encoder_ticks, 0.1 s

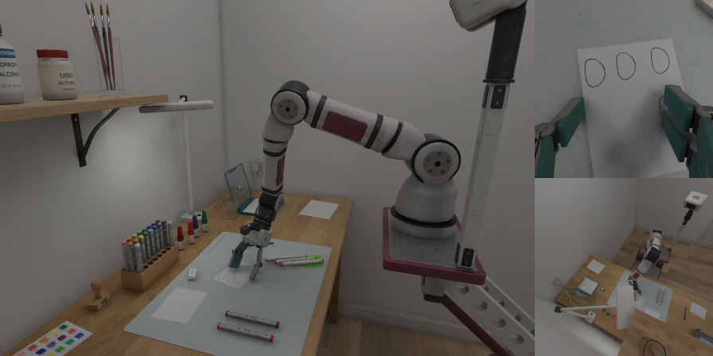R joints -9 64 -18 109 103 42 16, 740 52 773, 25 42 -87, 91 -41 7, 76. Torso joints 476. Camera 361 958 1384, 30 -91 -29, -95 -31 0
1948,2777,1839,3287,3223,2524,2230,76,476

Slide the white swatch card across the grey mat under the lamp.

1977,2792,1827,3232,3160,2534,2282,76,476
